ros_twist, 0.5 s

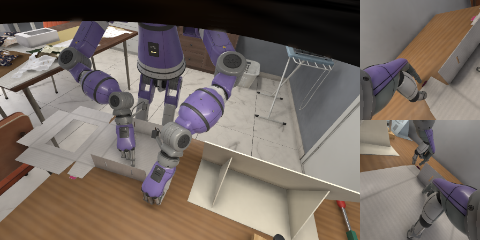R 465 59 10, -4 9 -100, 94 35 -1, 73, tips 15 -13 122, 15 107 123, 6 43 75, -10 40 66. L 608 200 33, -4 11 -99, -93 36 8, 15, tips 15 -26 125, 15 -68 126, 6 -44 74, -10 -40 66. Base. Camera 874 281 607, -75 -10 -66, -21 97 10

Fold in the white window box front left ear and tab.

right_twist: {linear: {x: 0.000, y: 0.000, z: 0.000}, angular: {x: 0.00, y: 0.00, z: 0.00}}
right_gripper: {position: 0.058}
right_thumb: {thumb_x: 0.000, thumb_y: 0.000, thumb_z: 0.000}
right_index: {index_x: 0.000, index_y: 0.000, index_z: 0.000}
right_middle: {middle_x: 0.000, middle_y: 0.000, middle_z: 0.000}
right_ring: {ring_x: 0.000, ring_y: 0.000, ring_z: 0.000}
left_twist: {linear: {x: -0.004, y: -0.001, z: -0.036}, angular: {x: 0.03, y: 0.08, z: 0.01}}
left_gripper: {position: 0.015}
left_thumb: {thumb_x: 0.000, thumb_y: 0.000, thumb_z: 0.000}
left_index: {index_x: 0.000, index_y: 0.000, index_z: 0.000}
left_middle: {middle_x: 0.000, middle_y: 0.000, middle_z: 0.000}
left_ring: {ring_x: 0.000, ring_y: 0.000, ring_z: 0.000}
cmd_vel: {linear: {x: 0.000, y: 0.000}, angular: {z: 0.000}}
